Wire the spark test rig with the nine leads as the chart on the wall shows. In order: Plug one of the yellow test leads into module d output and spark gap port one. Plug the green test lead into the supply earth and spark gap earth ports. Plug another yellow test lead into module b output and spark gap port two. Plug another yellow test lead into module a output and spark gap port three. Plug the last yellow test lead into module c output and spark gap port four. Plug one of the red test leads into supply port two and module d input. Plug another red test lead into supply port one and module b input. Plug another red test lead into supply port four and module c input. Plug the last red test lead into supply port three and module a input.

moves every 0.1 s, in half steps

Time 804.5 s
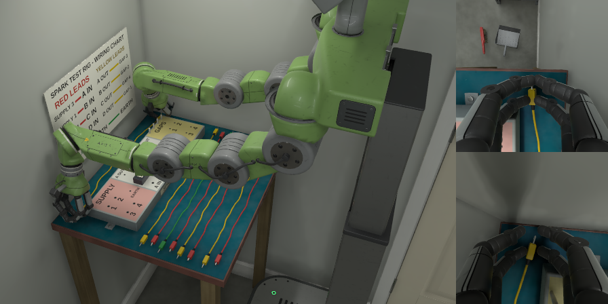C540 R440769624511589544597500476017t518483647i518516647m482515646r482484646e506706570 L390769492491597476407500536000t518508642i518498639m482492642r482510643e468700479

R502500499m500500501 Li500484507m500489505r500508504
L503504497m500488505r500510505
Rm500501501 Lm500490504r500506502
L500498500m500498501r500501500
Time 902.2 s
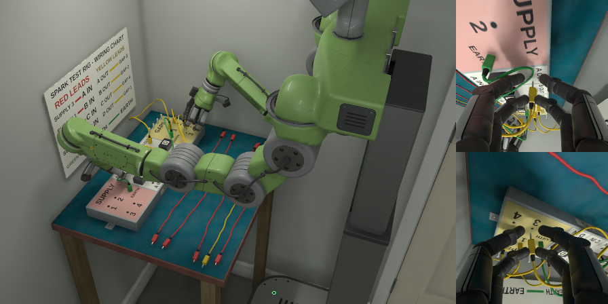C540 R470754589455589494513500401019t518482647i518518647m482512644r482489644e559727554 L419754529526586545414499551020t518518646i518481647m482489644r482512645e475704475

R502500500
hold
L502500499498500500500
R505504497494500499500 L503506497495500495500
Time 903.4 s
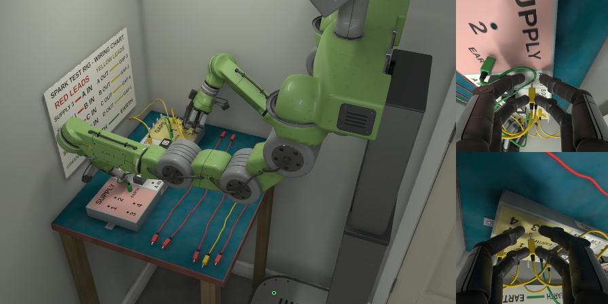C540 R470758588457590490513495401019t518482647i518518647m482512644r482489644e558727555 L419757530530586541414505551020t518518646i518482647m482489644r482512644e473703477

R502504499 L502510499
hold
hold
hold
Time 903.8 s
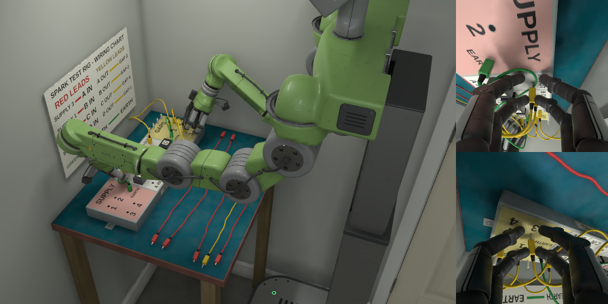C540 R470758588456589490513495401019t518482647i518518647m482511644r482489644e558727555 L419758530530586541414505551020t518518646i518482647m482489644r482512645e473703477

hold
R508502502500500490500 L501500496492500508500
R512500503503500480500 L499500494482500516500
R510502500503500472500 L501500494473500520500
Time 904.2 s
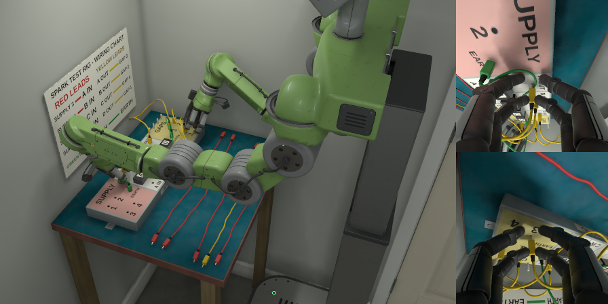C540 R471758589462592491512495401019t518482647i518518647m482511644r482489644e556726555 L419758529525590536414504551020t518518646i518482647m482489644r482512645e475704478

R506502499504500468500 L501500494468500521500
R504502501503500472500 L501502496473500518500
R502506500502500482500 L502506499481500512500
R502508499501500494500 L502508499493500504500
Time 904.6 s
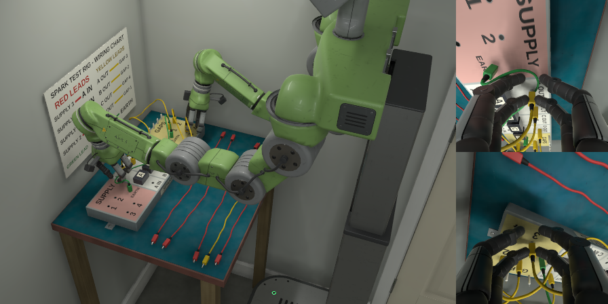C540 R472758589480598493511495401019t518482647i518518647m482511644r482489644e549721558 L418758528514597518414503550019t518518646i518482646m482489644r482512644e478705482

R502508499499500504500 L502510499502500499500
hold
hold
hold
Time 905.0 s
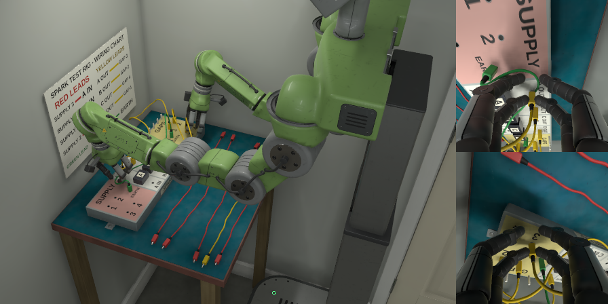C540 R472759589478597493512495401019t518482647i518518647m482512644r482489643e550722558 L418759528514597520414503550020t518518646i518482646m482489644r482512644e478705482

hold
R502504499
Rm500490496r500510496 Lt500503500i500497500m500489503r500511502
R500500498500500498500m500497499r500503499 L502502499i500496500m500487504r500513503
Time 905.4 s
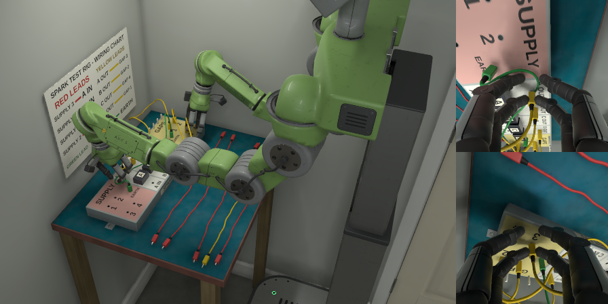C540 R472759589477597493511495401019t518482647i518518647m482512644r482489643e550722557 L418759528514597519414503550020t518518646i518482646m482488644r482512644e478705482

R500496500t500499500i500501500m500501500r500499500 L502498499498500501500i500496500m500486504r500514503
R500494500503500497500t500498500i500502500m500501500r500499500 L502492500497500503500m500494501r500506501
R500492498504500493500t500497500i500503500m500501500r500498500 L506490501495500505500i500497500m500500499r500499500
R499488498505498489500t500497500i500503500m500502500r500498500 L507486504492502508500m500503499
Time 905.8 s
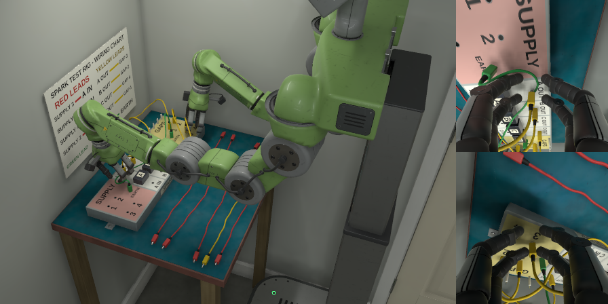C540 R472758589481598494511496401022t518481647i518519647m482514645r482487644e549720558 L418758528513598517414503550026t518521646i518479646m482477647r482523647e479705482

R495484497505498487500 L507482504489502512500
R495482497508498485500m500502500 L505482503487502511500i500499501
R497486497507498487500m500503501r500496501 L505484503489500510500i500501500
R499492498504500493500m500504502r500495502 L503490503i500502500
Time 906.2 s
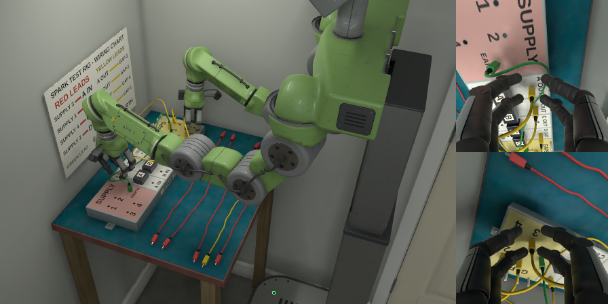C540 R471756589490599498513499401026t518479647i518521647m482516645r482486644e544716558 L419755529506599509414501551028t518521646i518477647m482479646r482521647e482705485

Rm500504502r500495502 L502496500498500501500
Rm500503501r500496502
Rm500502500
hold
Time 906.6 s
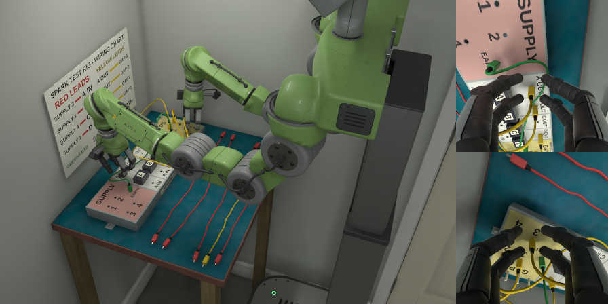C540 R471755589492600499512500401026t518479647i518521647m482520646r482480647e543716558 L419755529505600507414500551026t518521646i518479647m482479646r482521647e482704486

Rm500501500
Lm500511498r500490499
Lm500515494r500485494
Lm500515494r500485494
Lm500515493r500485493
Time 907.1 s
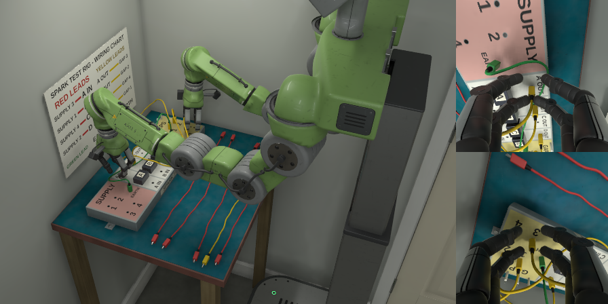C540 R471755589492600499512500401026t518479647i518521647m482520646r482480647e543716558 L419755529505600507414501551026t518521646i518479647m482491642r482509643e482704486

Lm500514493r500486493
hold
Lm500514493
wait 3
Rm500489499r500511498
Rm500485495r500515495
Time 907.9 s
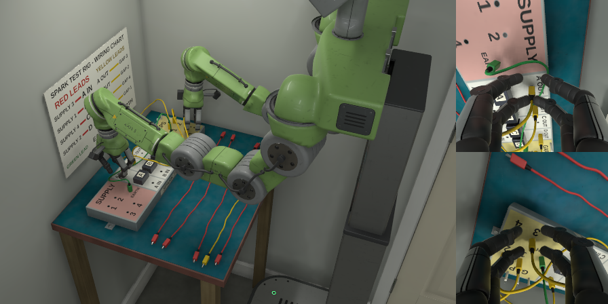C540 R471755589492600499512500401026t518479647i518521647m482519646r482481646e543716558 L419755529505600507414501551026t518521646i518479647m482491642r482509643e482704486

Rm500485494r500515494
Rm500485493r500515493
Rm500486493r500514493
Rm500486493r500514493
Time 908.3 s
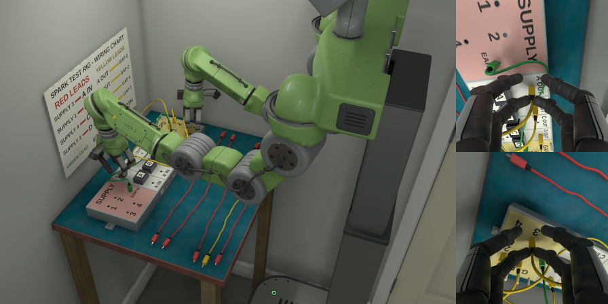C540 R471755589492600499512500401026t518479647i518521647m482509643r482491643e543716558 L419755529505600507414501551026t518521646i518479647m482491642r482509643e482704486

hold
hold
hold
R502502499 L504502499
R503506497 L504506499
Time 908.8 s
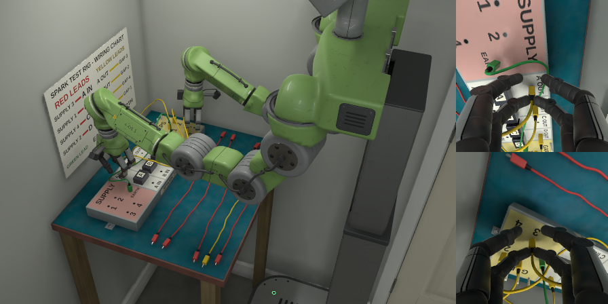C540 R471755589491600499512500401026t518479647i518521647m482509643r482491643e543716558 L419755529505600508414500551026t518521646i518479647m482491642r482509642e482704486

R505512497 L505512497
R505518497 L503518495
R507524498 L503524495
R507528498 L503528495
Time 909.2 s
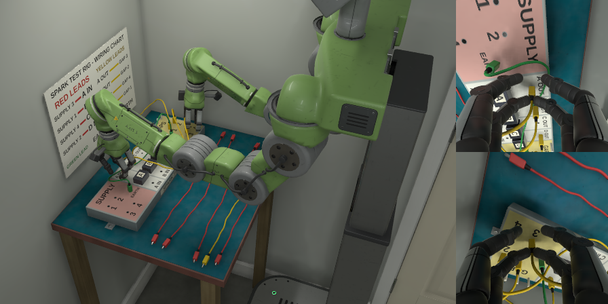C540 R471756589489599500512501401026t518479647i518521647m482508642r482491642e544717558 L419756529504600509414499551026t518521646i518479647m482491642r482509642e482705485

R506534499 L506532493
R506538501 L506534491
R504532499 L505530495
R501530496 L504530499
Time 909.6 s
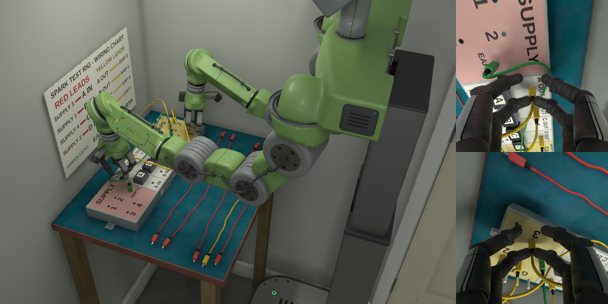C540 R471757589488599500512501401026t518479647i518521647m482509641r482491641e545718558 L419757529504599510414498551026t518521646i518479647m482492641r482510641e482706485

R505528495 L500528498
R510526494 L497526495
R505516497 L499516496
R500504500 L503504497
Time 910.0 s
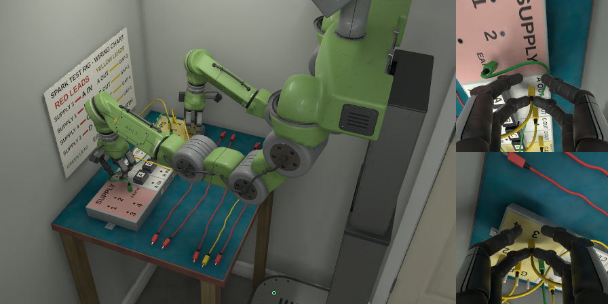C540 R471757588489599500512501401026t518479647i518521647m482508642r482490642e545718558 L419757529505599509414499551026t518521646i518479647m482491641r482509641e481706485

R498496501 L502496499
R498492500 L502490499
R502492499m500486493 L502490499
R503494497 L502494499
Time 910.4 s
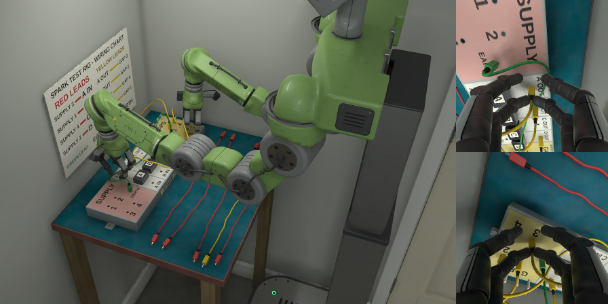C540 R471756589492600499512500401026t518479647i518521647m482509642r482491643e544716558 L419756530505600507414501551026t518521646i518479647m482491642r482508642e482705486

R505502497 L503502497
R505510497 L503508495
L503510495
hold
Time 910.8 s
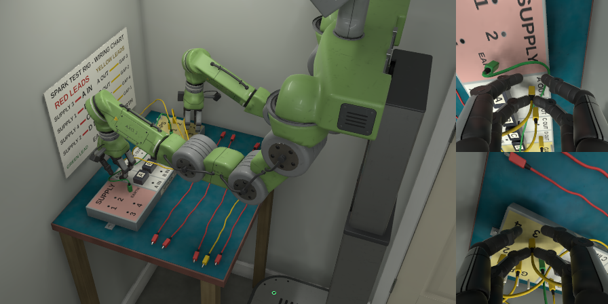C540 R471756589491600499512501401026t518479647i518521647m482509642r482491643e544717558 L419757529504600508414500551026t518521646i518479647m482491642r482509642e482705485

hold
Rt500502500i500498500m500502502r500498502 L502510499t500499500i500501500m500498502r500503502
R502508499t500503499i500496499m500505503r500495503 Li500503500m500494504r500506504
R502506499t500508497i500489496m500498500r500503500 L502508499t500492497i500512496m500503500r500497500
Rt500513495i500481493m500488496r500512496 Lt500485494i500522491m500513495r500485494
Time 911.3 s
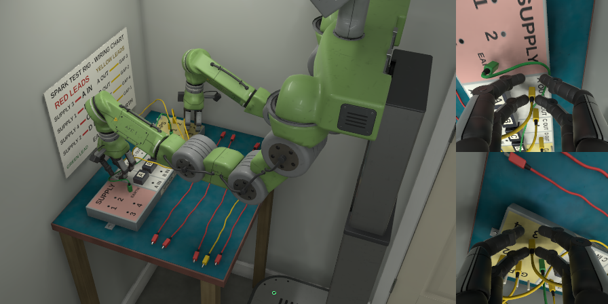C540 R471757589491600499512500401014t518484645i518515645m482511644r482489644e544717558 L419757529505600508414500551015t518516645i518485645m482488644r482512644e482706485

R502500500t500506498i500491497m500493498r500507498 L502500500t500490497i500514495m500511496r500488496
R502498499t500496502i500506503m500508503r500492503 L502498499t500504503i500493504m500494503r500507503
R502494499m500510503r500489504 L502492499i500487506m500492503r500509503
R502488499m500512504r500487504 L502486499m500491503r500510502
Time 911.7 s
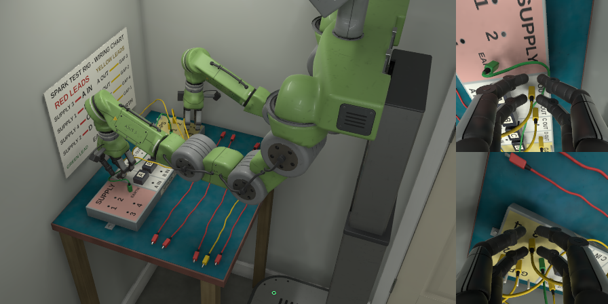C540 R471756589491600499512500401015t518483646i518515646m482516646r482484647e544716558 L419756529505600507414500551015t518516646i518485646m482484646r482516647e482705486

R502480499500498498500t500498501m500505501r500494501 L502480499t500503501m500495501r500505501
R505476497m500500499r500500499 L505474497m500499500r500501500
R509466496503496497500m500498499r500502499 L507458496m500502500r500498500
R513456497505492495500r500502500 L512444495
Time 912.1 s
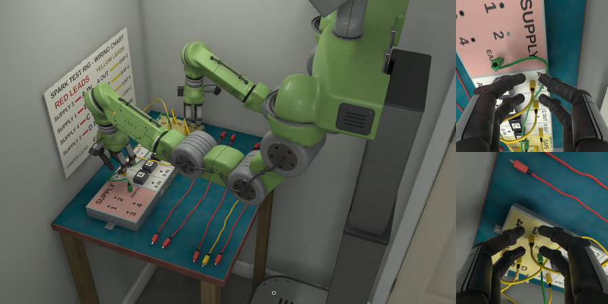C540 R472750589493600501515501401019t518482646i518517646m482518646r482481646e543713558 L420749529505600507414500551019t518518647i518483647m482481647r482519647e482702486

R517456498508488492500 L522438487498500501500
R521464499512482486500 L536442478493500502500
R526478502515478481500 L553452467491498504500
R530490505518474478500 L567466459488498505500
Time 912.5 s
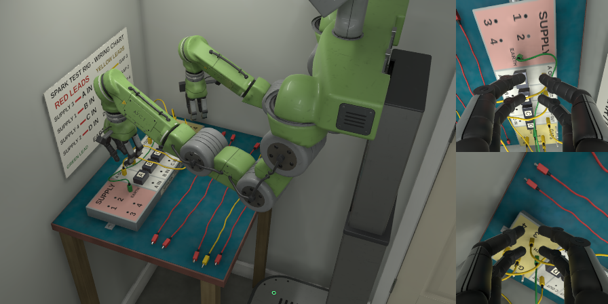C540 R477744589503599509529508405019t518482646i518517646m482518646r482482647e543707557 L428738524501600503414499550019t518518647i518482647m482483647r482518647e488698483

R532500505519470474500 L572482447482498506500
R532504505519468474500 L568492438478496507500
R530506505519470474500 L554504431473494510500
R530506505518470476500 L541514421471494511500
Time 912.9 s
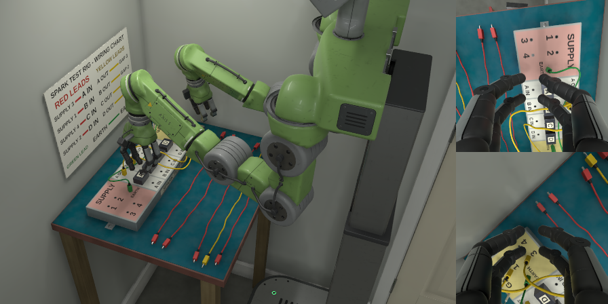C540 R484744592518595526552513415019t518482646i518517646m482518646r482482647e543707554 L441737511494599487412500547019t518518647i518482647m482483647r482518647e503700477

R530504503518470476500 L531522415466494514500
R532506504521468474500 L521528411463494516500
R533506502521470474500 L519530410463492516500
R537510499518472476500 L521532411463492516500
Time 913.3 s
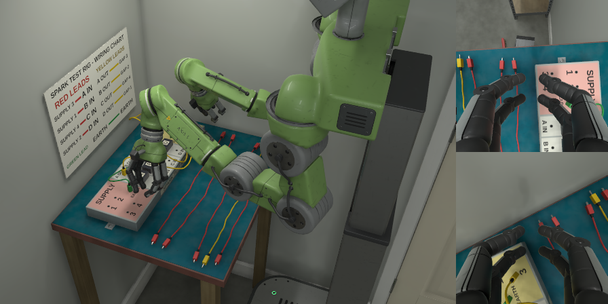C540 R490745593526586544572513431019t518482646i518517646m482518646r482482647e546711551 L445742492484592463410501543019t518518647i518482647m482483647r482518647e513707471

R545514492515474479500 L531532415463494516500
R555518486515476481500 L541532423468494513500
R567522479514478483500 L555532433472494512500
R576526473512480482500 L570534441477496511500
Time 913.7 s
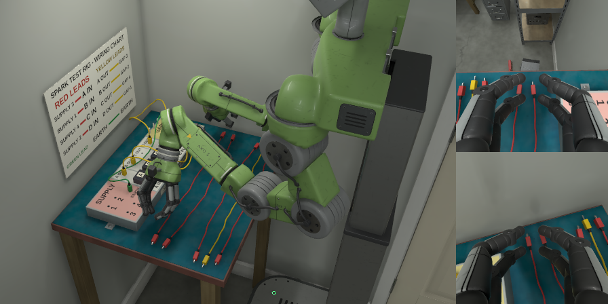C540 R503749590528577558584509447019t518482646i518517646m482518646r482482647e558719547 L455748476477580444408501539019t518518647i518482647m482483647r482518647e524717464

R581528472510484484500e584512485 L579534445479496509500
R579530472510484484500e585504489 L582536448480496507500
R575530471510484486500 L581538452482496508500
R570532474510486486500 L577538455484496506500
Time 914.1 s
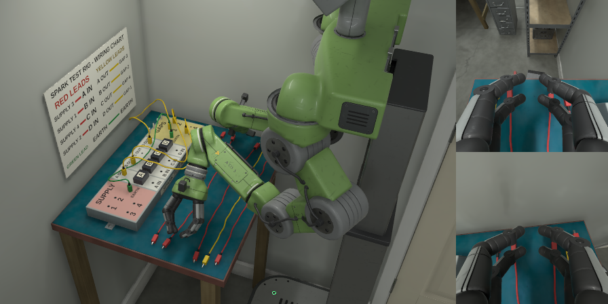C540 R519755585527569567591504459019t518482646i518517646m482518646r482482647e576721545 L472755466474570434407500537019t518518647i518482647m482483647r482518647e538720452

R558530479509488488500 L563532462485496505500
R545526484506490491500 L548530470487496503500
R529520490504494493500 L531524481491498502500
R514514493 L518516492
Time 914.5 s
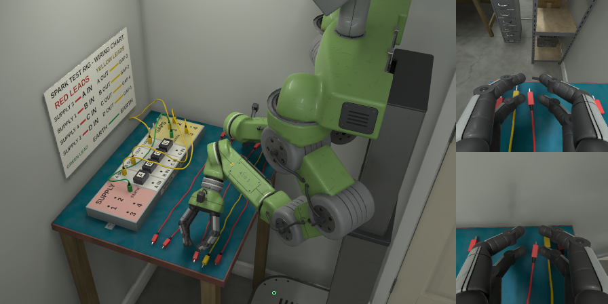C540 R528760582527564572594500465019t518482646i518517646m482518646r482482647e587722546 L481761461473564429407500536019t518518647i518482647m482483647r482518647e544718444

R505506497500500498500e502506500 L507508498
L502502499500498500500
L500500498
hold
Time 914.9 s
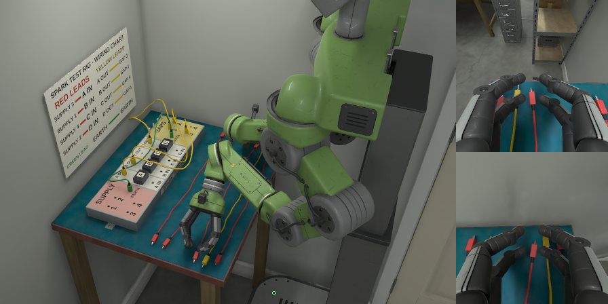C540 R528760582527564572594500465019t518482646i518517646m482518646r482482647e587722546 L482761461473564428406500535019t518518647i518482647m482483647r482518647e544718444

hold
R500502500e498498501 Le498498501
Re498494501 L502502500e498496501
Re500492502 Le498496501
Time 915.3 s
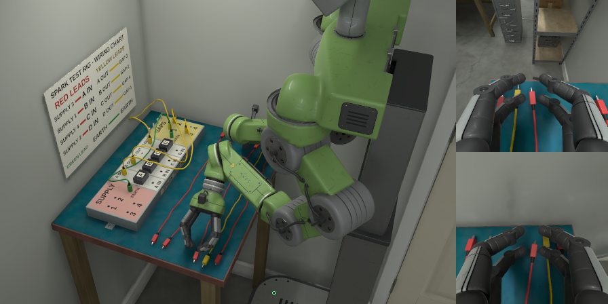C540 R528761582527564572594500465019t518482646i518517646m482518646r482482647e587722546 L482762461473564428406500535019t518518647i518482647m482483647r482518647e544717444

Re500494502 Le498496500
hold
hold
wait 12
R500496500 L500496500
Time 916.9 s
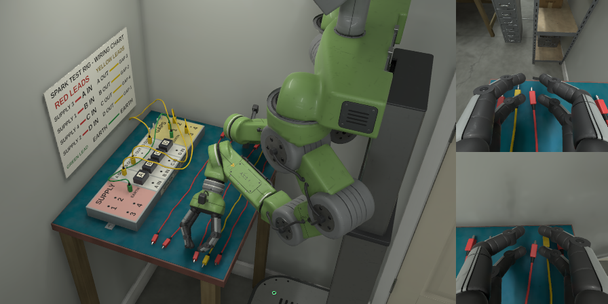C540 R528761582527564572594500465019t518482646i518517646m482518646r482482647e587721546 L482762461473564428406500535019t518518647i518482647m482483647r482518647e544717444

R500484500e500486500 L500484500e500486500
R502470500e500470500 L502470499e500470500
R502460499e500460500 L502460499e500458500
R502460499e500458500 L502460500e500458500
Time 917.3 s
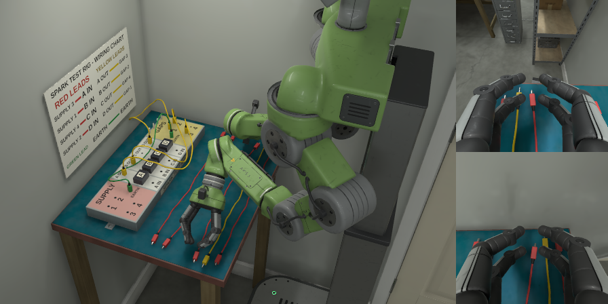C540 R528755582527564572594500465019t518482646i518517646m482518646r482482647e587716546 L482756461473564428406500535019t518518647i518482647m482483647r482518647e544711444

R500470498e500468500 L500470500e500470502
R500486500e500484500 L500486500
hold
hold
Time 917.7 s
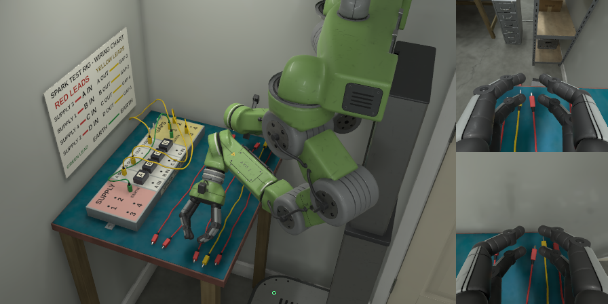C540 R528751582527564572594500465019t518482646i518517646m482518646r482482647e587711546 L482752461473564428406500535019t518518647i518482647m482483647r482518647e544707444

hold
R502504500 L500504500
R500522500 L498522500
R498544500 L496542501
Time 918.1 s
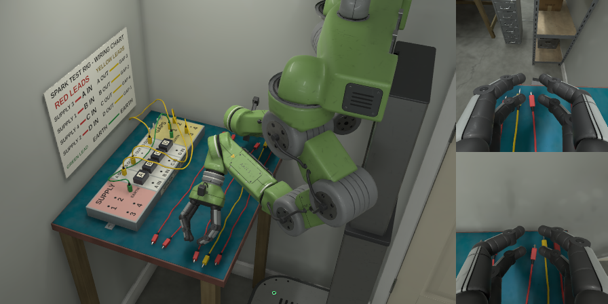C540 R528754582527564572594500465019t518482646i518517646m482518646r482482647e587712546 L481755461473564428406500535019t518518647i518482647m482483647r482518647e544709444

R498554500 L493552502
R498552500 L495550503
R499536498 L498536501
R500518498 L500518500
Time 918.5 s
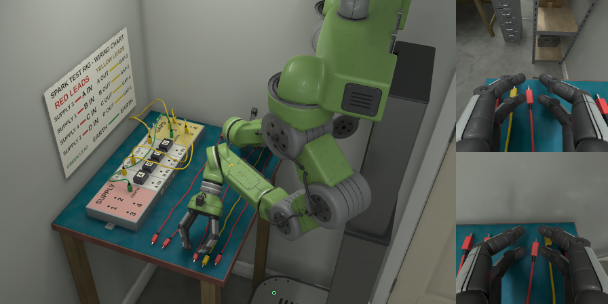C540 R527764582527564572594500465019t518482646i518517646m482518646r482482647e586716546 L480764461474564428406501535019t518518647i518482647m482483647r482518647e543714445

R502510499 L502510499
R502510500 L502510499
R496508501 L497508503
R489504504 L490504506
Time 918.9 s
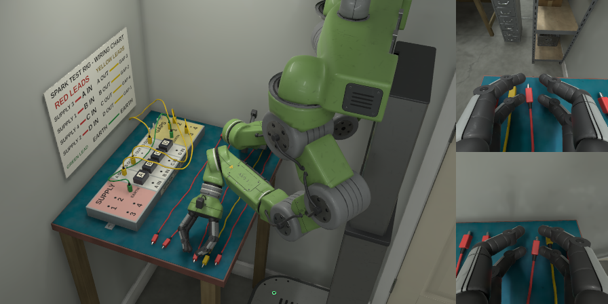C540 R527766582527564572594500465019t518482646i518517646m482518646r482482647e586717546 L480766461473564428406500535019t518518647i518482647m482483647r482518647e543715446

R480504506 L482504508
R475504508 L477504509
R473502510 L475502510
R473502510 L474500512
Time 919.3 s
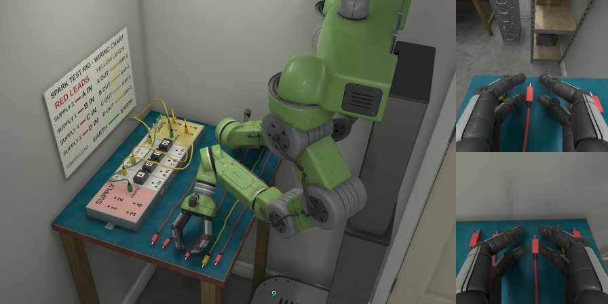C540 R521767584527564572594500465019t518482646i518517646m482518646r482482647e581719545 L475767463474564428406501535019t518518647i518482647m482483647r482518647e540717449

R473500510m500499500 L475500510
R475498510 L477498509
R484486506 L488486505
R502474500 L502474500
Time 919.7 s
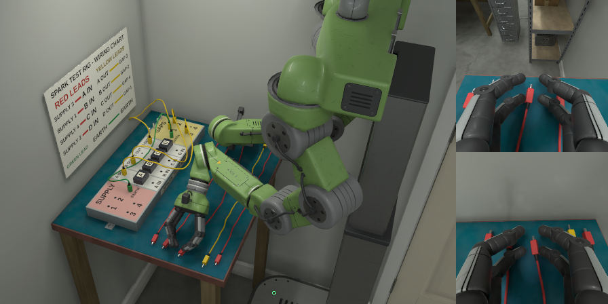C540 R517765586527564572594500465019t518482646i518517646m482517646r482482647e576719545 L471765465474564428406500535019t518518647i518482647m482483647r482518647e538717452

R540478495 L534478486
R574488491 L565488470
R591494489 L581494462
R585494487e578486508 L576496465
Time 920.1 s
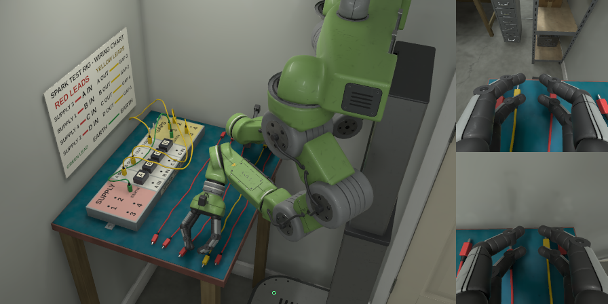C540 R532762584526564572594501465019t518482646i518517646m482517646r482482647e589716546 L484763460473565429407500536019t518518647i518482647m482483647r482518647e544713444

R553498494 L546498478
R518500500 L516500494
hold
hold
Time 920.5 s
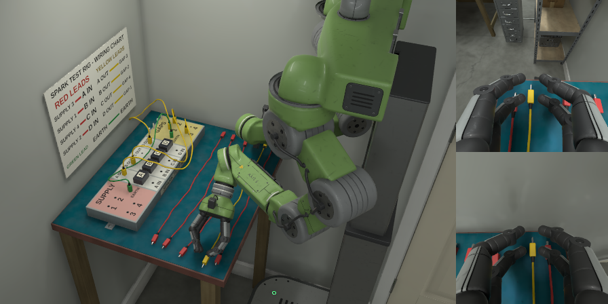C540 R536762584527564572594500465019t518482646i518517646m482517646r482482647e596715547 L488763458473564428406500535019t518518647i518482647m482483647r482518647e546710439

hold
hold
R500508498 L501506496
R500516498500502500500 L501514496
